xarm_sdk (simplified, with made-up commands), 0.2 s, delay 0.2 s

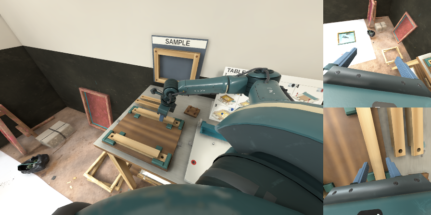R 447 -329 54, 26 -2 -97, 48 -86 15, 50. L 330 417 320, 75 11 -66, 7 -99 -9, 110. Base. Head -37 41. Camera 97 -51 504, 60 -45 -66, -60 -80 0
right.set_servo_cartesian([446.8, -329.2, 53.8, 171.4, -12.2, 31.0])
right.set_gripper_position(384)
left.set_servo_cartesian([330.3, 417.5, 320.0, -172.4, -48.6, -1.4])
left.set_gripper_position(850)
base.move(0.0, 0.0, 0.0)
head.move(-37.2, 41.2)

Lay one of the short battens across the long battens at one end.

right.set_servo_cartesian([475.8, -359.6, 123.8, 173.5, -15.2, 30.6])
right.set_gripper_position(322)
left.set_servo_cartesian([330.0, 417.5, 319.9, -172.4, -48.6, -1.5])
